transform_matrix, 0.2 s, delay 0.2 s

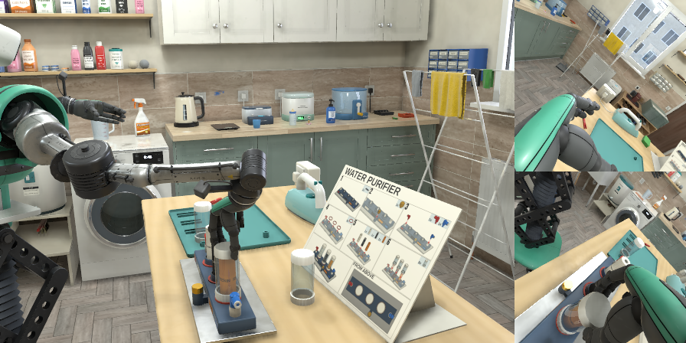R 161 -698 159, 1 0 -100, 40 91 1, 52, tips 15 10 124, 24 76 126, 7 77 125, -9 40 66, -21 39 60. L 496 96 365, 1 -96 -27, -100 -4 8, 96, tips 15 12 123, 21 -106 124, 4 -106 125, -13 -107 122, -28 -104 102. Base. Camera -580 -1316 570, 79 56 -24, 58 -82 -2
right matrix: -0.914 0.405 0.013 0.161 0.405 0.914 0.002 -0.698 -0.011 0.007 -1.000 0.159; gripper: 0.052; thumb: 0.015 0.010 0.124; index: 0.024 0.076 0.126; middle: 0.007 0.077 0.125; ring: -0.009 0.040 0.066; little: -0.021 0.039 0.060
left matrix: 0.086 -0.996 0.012 0.496 -0.270 -0.035 -0.962 0.096 0.959 0.079 -0.272 0.365; gripper: 0.096; thumb: 0.015 0.012 0.123; index: 0.021 -0.106 0.124; middle: 0.004 -0.106 0.125; ring: -0.013 -0.107 0.122; little: -0.028 -0.104 0.102
base: 0.000 0.000 0.000

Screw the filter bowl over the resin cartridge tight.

right matrix: -0.382 0.924 0.015 0.160 0.924 0.382 -0.002 -0.699 -0.008 0.013 -1.000 0.159; gripper: 0.032; thumb: 0.017 0.035 0.120; index: 0.023 0.062 0.123; middle: 0.006 0.064 0.122; ring: -0.009 0.040 0.061; little: -0.021 0.039 0.057
left matrix: 0.085 -0.996 0.013 0.495 -0.270 -0.035 -0.962 0.095 0.959 0.078 -0.272 0.366
